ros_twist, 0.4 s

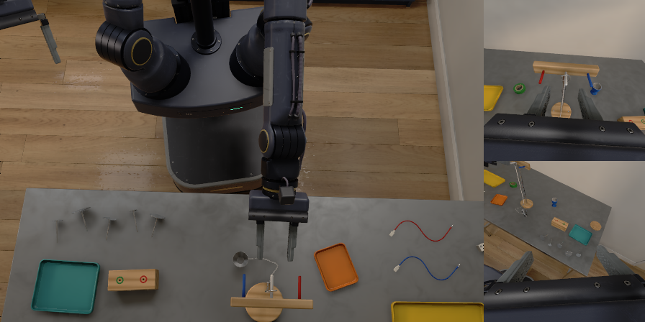R 216 -356 451, 75 12 -65, 35 -91 24, 110. L 625 77 330, 85 -16 -50, -19 -98 -1, 48. Camera 703 1 1191, -30 4 -95, 14 99 0

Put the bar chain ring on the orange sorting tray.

right_twist: {linear: {x: 0.001, y: -0.001, z: -0.001}, angular: {x: 0.00, y: 0.00, z: 0.00}}
right_gripper: {position: 0.110}
left_twist: {linear: {x: 0.060, y: -0.020, z: -0.032}, angular: {x: -0.01, y: 0.01, z: 0.06}}
left_gripper: {position: 0.048}
